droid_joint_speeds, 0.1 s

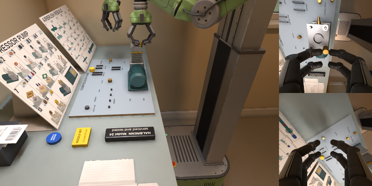R joints 8 -16 73 52 125 141 -33, 492 -255 1009, 0 0 -100, -87 49 0, 26, tips 18 -21 147, 18 21 147, -18 21 147, -18 -21 147. L joints -39 -31 69 76 100 164 145, 341 14 998, -1 13 -99, -100 -5 0, 13, tips 18 15 131, 18 -15 131, -18 -15 131, -18 15 131. Torso joints 831. Base. Camera 389 846 1278, -4 -83 -55, -100 5 0

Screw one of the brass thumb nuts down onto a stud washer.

[0.00, 0.00, 0.02, -0.01, -0.01, 0.01, -0.01, 0.79, 0.000, 0.000, 0.000, 0.000, 0.000, 0.000, 0.000, 0.000, 0.000, 0.000, 0.000, 0.000, 0.00, -0.04, 0.09, -0.07, 0.06, -0.06, 0.06, 0.89, 0.000, 0.000, 0.000, 0.000, 0.000, 0.000, 0.000, 0.000, 0.000, 0.000, 0.000, 0.000, -0.006, 0.000, 0.000, 0.00]
